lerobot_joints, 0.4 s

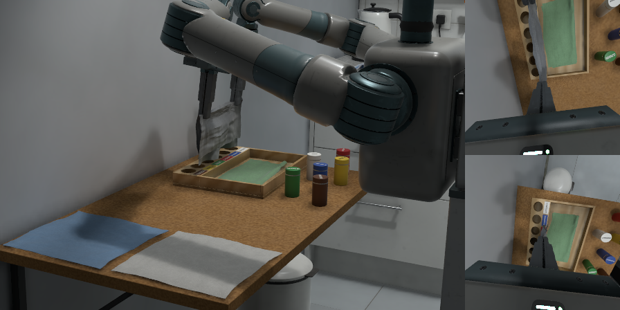R joints 96 54 -79 100 91 -99 -45, 625 -350 959, 12 1 -99, -99 -3 -12, 2. L joints 106 -6 -94 71 100 -88 -11, 620 -160 958, 12 1 -99, -99 -3 -12, 2. Torso joints 582. Base. Camera -316 1546 1365, 43 -86 -26, -89 -45 1
{"right_j1.pos": 95.6, "right_j2.pos": 54.1, "right_j3.pos": -78.8, "right_j4.pos": 100.5, "right_j5.pos": 91.3, "right_j6.pos": -99.3, "right_j7.pos": -45.4, "right_grip.pos": 1, "left_j1.pos": 105.8, "left_j2.pos": -6.1, "left_j3.pos": -94.0, "left_j4.pos": 71.3, "left_j5.pos": 99.9, "left_j6.pos": -88.4, "left_j7.pos": -11.4, "left_grip.pos": 1, "t1.pos": 581.9, "forward.pos": 0.0, "left.pos": 0.0, "turn_left.pos": 0.0}

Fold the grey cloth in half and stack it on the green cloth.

{"right_j1.pos": 93.3, "right_j2.pos": 55.3, "right_j3.pos": -79.2, "right_j4.pos": 94.2, "right_j5.pos": 86.6, "right_j6.pos": -95.3, "right_j7.pos": -53.7, "right_grip.pos": 0, "left_j1.pos": 103.6, "left_j2.pos": -13.5, "left_j3.pos": -96.1, "left_j4.pos": 58.7, "left_j5.pos": 96.2, "left_j6.pos": -86.0, "left_j7.pos": -16.1, "left_grip.pos": 0, "t1.pos": 581.6, "forward.pos": 0.0, "left.pos": 0.0, "turn_left.pos": 0.0}
